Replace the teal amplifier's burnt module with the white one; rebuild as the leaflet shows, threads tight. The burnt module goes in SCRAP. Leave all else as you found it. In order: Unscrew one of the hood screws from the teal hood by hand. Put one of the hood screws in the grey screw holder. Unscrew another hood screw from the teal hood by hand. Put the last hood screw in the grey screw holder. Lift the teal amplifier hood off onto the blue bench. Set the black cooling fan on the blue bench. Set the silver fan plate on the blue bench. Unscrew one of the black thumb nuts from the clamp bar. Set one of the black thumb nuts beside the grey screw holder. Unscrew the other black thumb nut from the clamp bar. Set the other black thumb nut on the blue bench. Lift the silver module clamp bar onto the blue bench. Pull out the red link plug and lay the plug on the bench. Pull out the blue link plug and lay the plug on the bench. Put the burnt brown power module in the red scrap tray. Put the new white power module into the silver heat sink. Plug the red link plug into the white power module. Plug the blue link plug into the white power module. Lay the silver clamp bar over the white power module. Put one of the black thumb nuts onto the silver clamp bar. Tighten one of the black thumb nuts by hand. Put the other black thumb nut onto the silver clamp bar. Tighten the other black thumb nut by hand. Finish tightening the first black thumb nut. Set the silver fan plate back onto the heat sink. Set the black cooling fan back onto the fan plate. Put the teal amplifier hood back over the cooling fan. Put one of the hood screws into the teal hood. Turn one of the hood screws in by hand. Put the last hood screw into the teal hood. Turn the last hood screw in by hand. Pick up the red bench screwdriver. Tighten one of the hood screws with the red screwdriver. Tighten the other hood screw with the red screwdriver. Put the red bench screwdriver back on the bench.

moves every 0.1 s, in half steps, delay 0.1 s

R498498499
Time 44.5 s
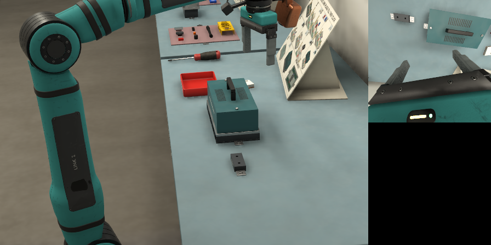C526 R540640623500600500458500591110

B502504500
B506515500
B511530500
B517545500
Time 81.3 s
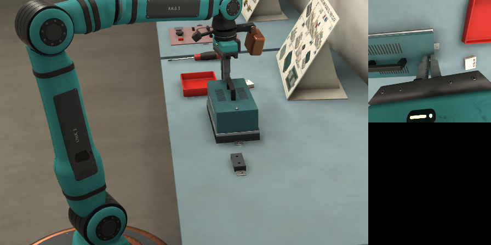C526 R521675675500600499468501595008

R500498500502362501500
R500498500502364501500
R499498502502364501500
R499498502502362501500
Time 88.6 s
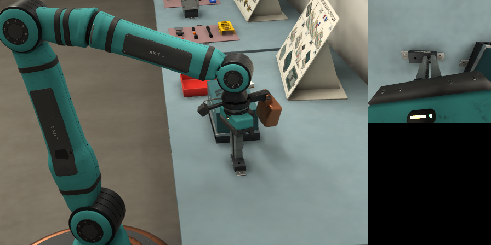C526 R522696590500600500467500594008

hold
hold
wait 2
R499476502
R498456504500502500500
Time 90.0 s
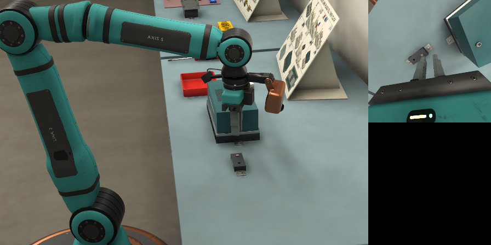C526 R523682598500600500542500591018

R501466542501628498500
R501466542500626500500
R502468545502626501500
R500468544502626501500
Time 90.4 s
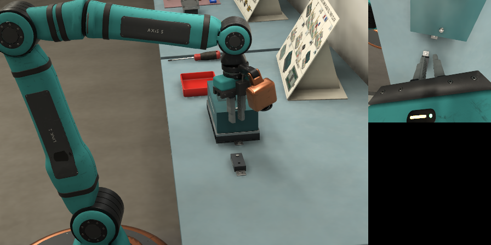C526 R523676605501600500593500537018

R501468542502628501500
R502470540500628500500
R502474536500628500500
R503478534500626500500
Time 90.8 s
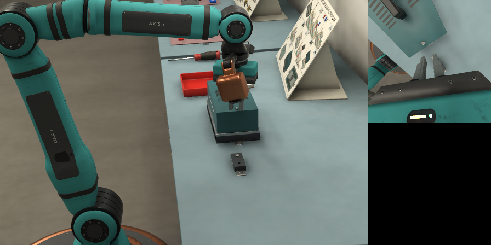C526 R524671612500600500593499462018

R500482529503622499500
R501486527503612499500
R499490526502578501500
R499496526502542501500
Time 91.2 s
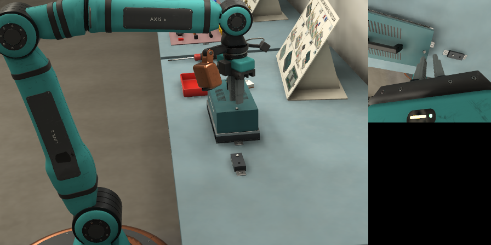C526 R524668617501600500545499411018

R499500522
R501500513
R499498506500500500500
hold
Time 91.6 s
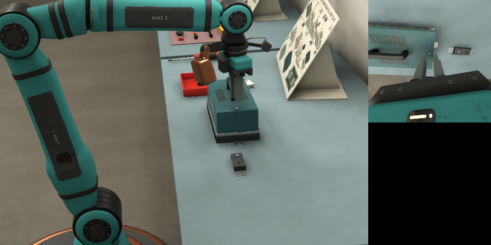C526 R525668621500600500535500406018

hold
hold
R498514499
R498530499
R498540499
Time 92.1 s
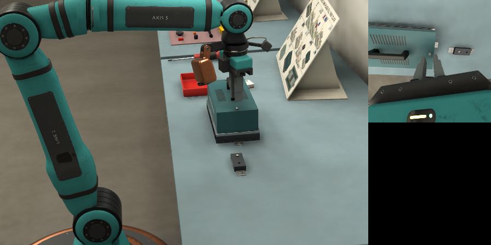C526 R525669621500600500535500406018

R498534499
R498522499
R498512499
R498506499
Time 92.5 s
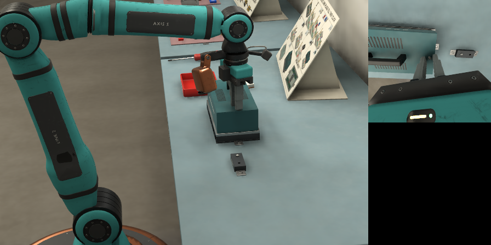C526 R525675621500600500535500406018

hold
hold
R498498499500500500482
hold
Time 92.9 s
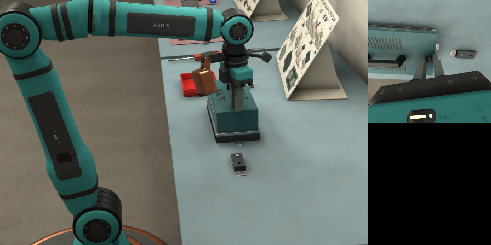C526 R525676621500600500535500406018

hold
hold
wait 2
R497498501500456500500
R497498501500410500500
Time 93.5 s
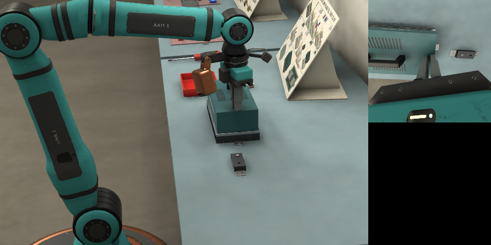C526 R525676621500600500535500406007

R497498501500372500500
R497498501500362500500
R497498501500362500500
R497498501500362500500
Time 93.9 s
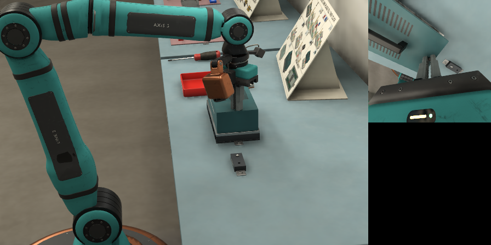C526 R525676621500600500583500444007

R497498501500362500500
R497498501500360500500
R497498501501360498500
R497498501501362498500
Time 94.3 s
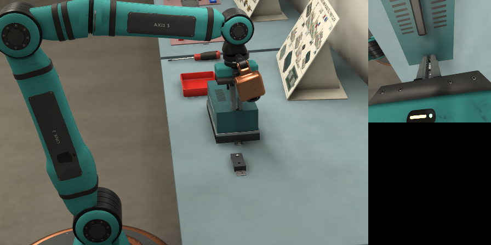C526 R525676621500600500597500523007

R497498501501362498500
R498498499500362500500
R497498501500362500500
R497498501500362500500
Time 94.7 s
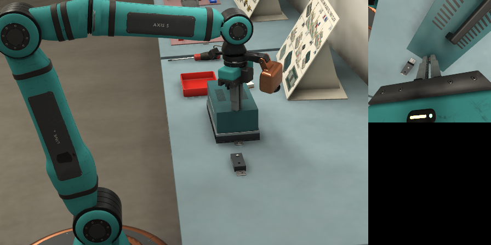C526 R525676621501600500549500587007

R497498501500362500500
R497498501502362501500
R497498501501362503500
R497498501501362503500
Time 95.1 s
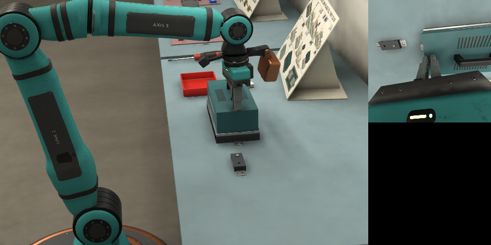C526 R525676621501600499469501595007

R497498501500362500500
R498498499500364500500
R498498499500364500500
R498498499499364502500
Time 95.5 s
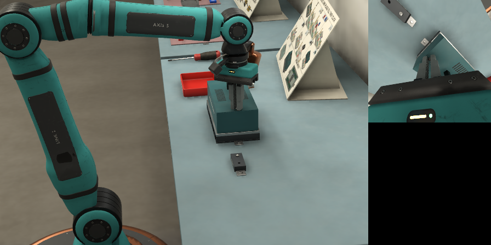C526 R525676621501600500409501541007

R497498501499362502500
R497498501499362502500
R497498501499362502500
R497498501499362502500
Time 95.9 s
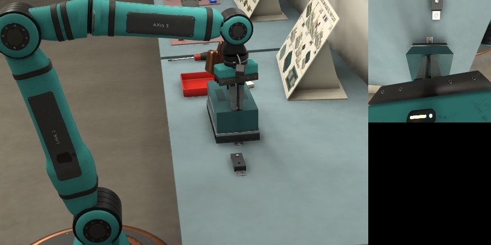C526 R525676621501600500408501462007

R497498501500362500500
R497498501500370500500
R497498501500408500500
hold
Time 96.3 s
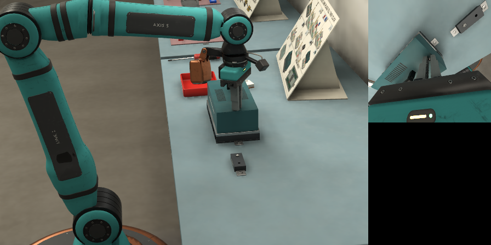C526 R525676621501600500465500406007

hold
hold
hold
R497498501500500500510
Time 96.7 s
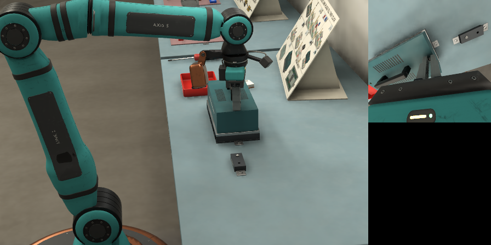C526 R525676621501600500485500401007

hold
hold
hold
R498498499500526500500
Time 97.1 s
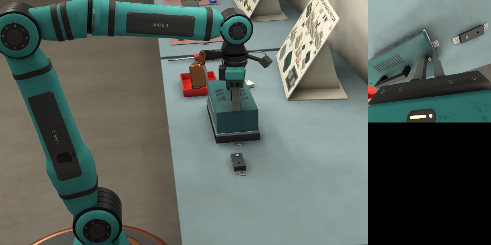C526 R525676621501600500485500401017

R498498499500570500500
R498498499500610500500
R498498499502632501500
R498498499502636501500
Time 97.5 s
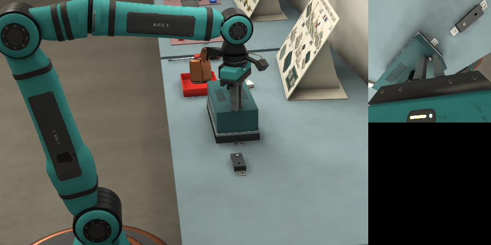C526 R525676621500600500446500416017

R498498499500638500500
R498498499500638500500
R498498499501638498500
R498498499501638498500
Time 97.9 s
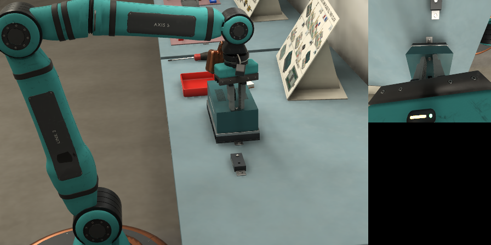C526 R525676621500600500402500482017

R498498499501638498500
R498498499500638500500
R498498499501638498500
R498498499500638500500
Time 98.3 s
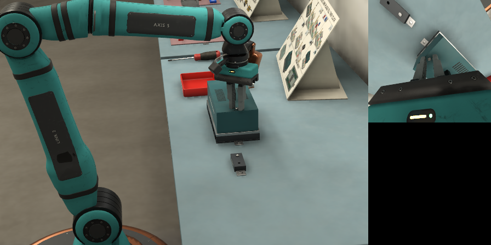C526 R525676621500600500421500561017

R498498499501638498500
R498498499500636500500
R498498499500636500500
R497498501500636500500
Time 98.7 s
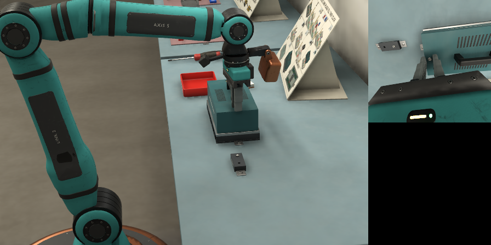C526 R525676621500600500491500600017

R497498501500638500500
R497498501498638499500
R498498499498638499500
R498498499500638500500
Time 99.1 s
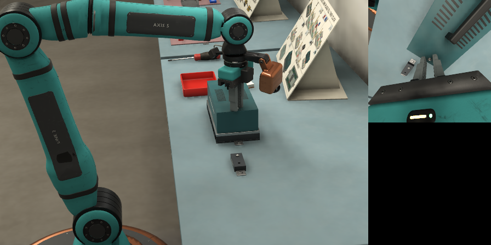C526 R525676621500600500567500574017

R498498499500638500500
R498498499500638500500
R498498499500638500500
R498498499500612500500
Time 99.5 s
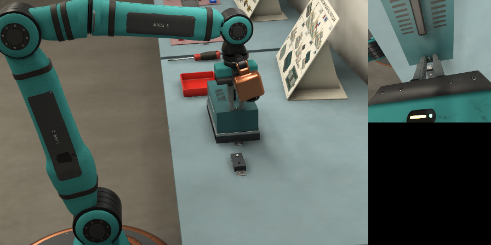C526 R525676621500600500600500501017

R498498499500568500500
hold
R500498500500506500500
hold
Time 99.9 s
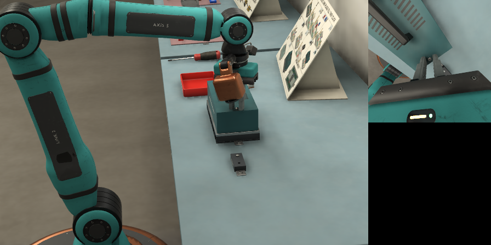C526 R525676621500600500592500462017

R497498501500500500483
hold
hold
hold
